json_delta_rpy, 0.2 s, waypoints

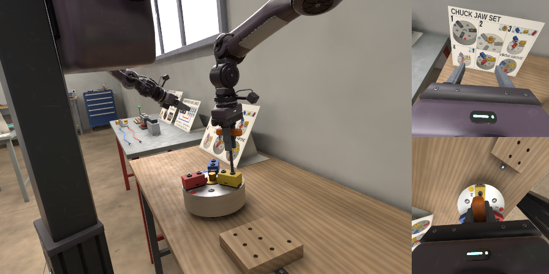R 340 -109 1000, 0 0 -100, -97 -26 0, 17. L 540 374 1060, 81 -15 -57, -18 -98 0, 70. Base. Camera -198 -628 1232, 63 73 -26, 74 -67 -10

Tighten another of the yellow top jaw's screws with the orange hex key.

{"right": {"position": {"x": -0.2, "y": -0.3, "z": -0.3}, "rotation": {"roll": 0.0, "pitch": 0.0, "yaw": -18.6}, "grip": 0.00}, "left": {"position": {"x": 0.0, "y": -0.1, "z": 0.1}}, "base": {"forward": 0.1, "left": 0.0, "turn_left": 0.0}}
